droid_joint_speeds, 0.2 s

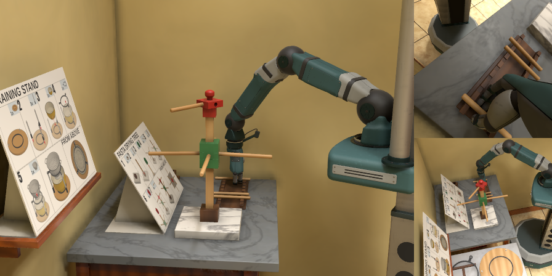R joints 12 64 77 39 -128, 621 -157 29, 26 -54 -80, -35 72 -60, 19, tips 15 29 124, 21 63 125, 4 63 125. Torso joints 695. Base. Camera -419 1698 754, 52 -81 -26, -84 -54 0

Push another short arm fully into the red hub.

[0.00, 0.00, 0.00, 0.00, 0.00, 0.88, 0.000, 0.027, -0.001, 0.000, -0.029, 0.000, 0.000, -0.025, -0.002, 0.000, 0.000, 0.000, 0.00]
